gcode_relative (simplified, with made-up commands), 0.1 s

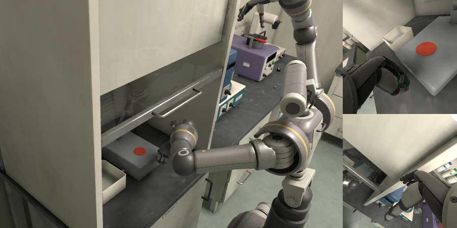R 431 -34 736, 0 0 -100, 100 0 0, 81, tips 13 -10 103, 18 89 104, 3 90 105, -11 90 102, -24 88 86. L 603 222 90, 19 -11 -97, -19 -98 8, 23, tips 13 -19 105, 18 -56 106, 3 -55 105, -10 -49 102, -23 -50 92. Camera -70 1201 1111, 46 -70 -54, -79 -60 10

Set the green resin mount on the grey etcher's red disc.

T2 G91 G1 X4.6 Y3.1 Z5.5 A-0.3 B0.3 C-3.7 S9.0
